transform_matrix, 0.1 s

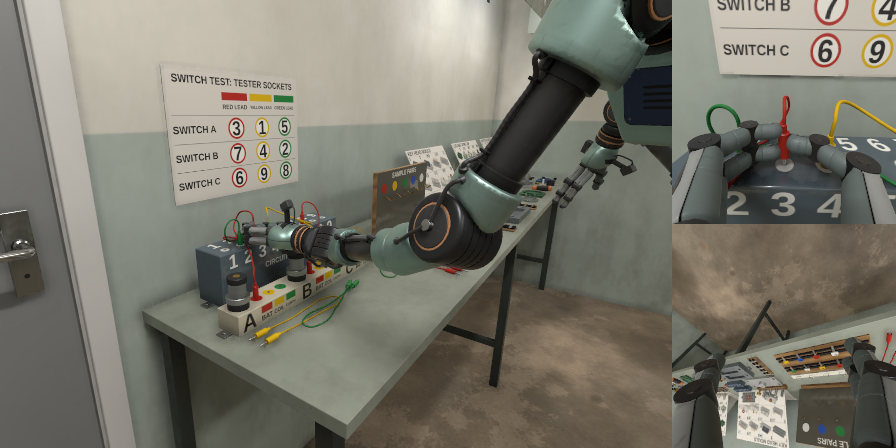R 428 -293 223, 42 -15 -89, -6 98 -19, 126, tips 0 -75 146, 12 74 147, -12 74 147. L 667 519 155, 86 51 -1, 51 -86 -3, 4, tips 0 11 129, 12 -10 131, -12 -10 130. Base. Camera -226 696 420, 88 -39 -28, -41 -91 1
right matrix: -0.905 -0.055 0.421 0.428 -0.131 0.980 -0.153 -0.293 -0.404 -0.193 -0.894 0.223; gripper: 0.126; thumb: 0.000 -0.075 0.146; index: 0.012 0.074 0.147; middle: -0.012 0.074 0.147
left matrix: 0.024 0.512 0.859 0.667 -0.026 -0.859 0.512 0.519 0.999 -0.034 -0.007 0.155; gripper: 0.004; thumb: 0.000 0.011 0.129; index: 0.012 -0.010 0.131; middle: -0.012 -0.010 0.130
base: 0.000 0.000 0.000

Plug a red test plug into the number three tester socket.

right matrix: -0.906 -0.055 0.420 0.428 -0.131 0.980 -0.153 -0.293 -0.403 -0.193 -0.895 0.223
left matrix: 0.026 0.510 0.860 0.667 -0.024 -0.859 0.511 0.519 0.999 -0.034 -0.010 0.153; gripper: 0.000; thumb: 0.000 -0.003 0.120; index: 0.012 0.004 0.122; middle: -0.012 0.001 0.123
